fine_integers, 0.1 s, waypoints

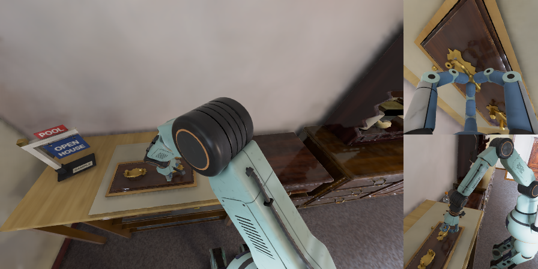R 434 329 67, 28 -5 -96, -45 88 -17, 9, tips 0 -13 132, 13 7 132, -9 5 132. Base. Camera 53 202 724, 69 -7 -72, -10 -99 0
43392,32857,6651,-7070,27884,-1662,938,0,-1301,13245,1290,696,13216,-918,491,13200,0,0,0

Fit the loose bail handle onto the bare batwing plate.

43441,32819,6634,-7203,27835,-1648,0,0,-861,12938,650,-46,12706,-488,604,13001,41,18,-3
